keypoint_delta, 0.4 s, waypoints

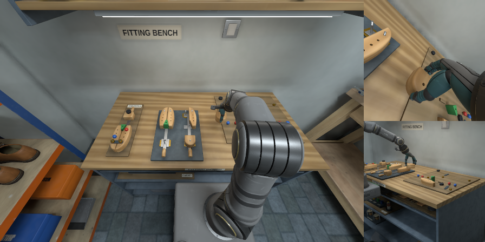R 218 512 475, -1 100 -9, 20 9 98, 56, tips 13 5 105, 18 74 106, 3 74 105. Base. Head 0 49. Camera 622, 0 76 65, 100 0 0

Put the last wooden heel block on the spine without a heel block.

R348495443517501515500498488t501517499i500490500m500493499 B500500500
